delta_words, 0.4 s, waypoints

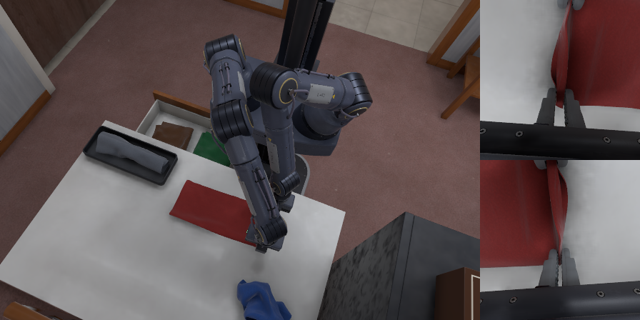R 120 1126 291, -3 100 8, 95 5 -30, 5. L 157 1124 404, -7 100 -5, -95 -5 30, 11. Base. Camera 1940, 4 88 47, 100 -5 0

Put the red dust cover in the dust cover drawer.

R left 1 up 10 away 1 close 5 L left 2 up 10 away 1 close 5 B500500500
